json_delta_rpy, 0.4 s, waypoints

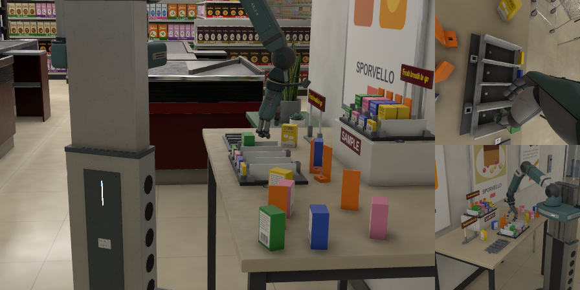R 94 -485 970, 58 6 -81, -77 35 -53, 44, tips 14 17 124, 21 76 125, 4 77 125. Base. Camera -1624 -890 1348, 92 32 -24, 33 -95 1

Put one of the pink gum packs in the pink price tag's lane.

{"arm": {"position": {"x": 0.0, "y": 0.0, "z": -0.1}, "rotation": {"roll": 0.0, "pitch": 0.0, "yaw": -0.1}, "thumb": {"thumb_x": -0.7, "thumb_y": 0.2, "thumb_z": 0.0}, "index": {"index_x": -0.1, "index_y": 0.5, "index_z": 0.0}, "middle": {"middle_x": 0.1, "middle_y": 0.2, "middle_z": -0.1}}, "base": {"forward": 0.0, "left": 0.0, "turn_left": -1.7}}
